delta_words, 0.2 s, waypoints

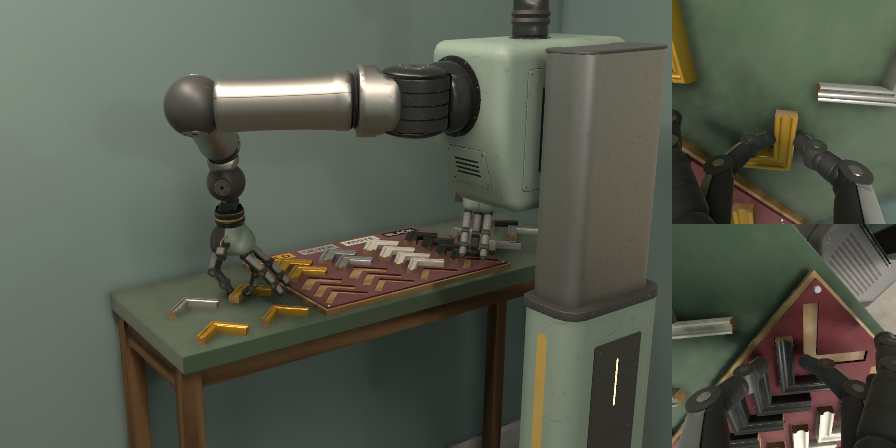R 316 598 1877, -9 100 -3, -20 -5 -98, 31, tips 0 -26 144, 23 92 138, 0 23 146, -23 92 138. L -209 612 1645, 5 99 9, -98 3 21, 16, tips 0 18 145, 23 -99 132, 0 -16 146, -23 -99 132. Base. Camera 636, 0 28 96, 100 1 0

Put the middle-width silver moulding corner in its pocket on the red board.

R right 2 up 17 away 3 tipaway 0 open 1t500500500i500509492m500501500r500509493 L right 3 up 20 away 1 tipaway 0 close 15t500480491i500506505m500530485r500506505 B500500500
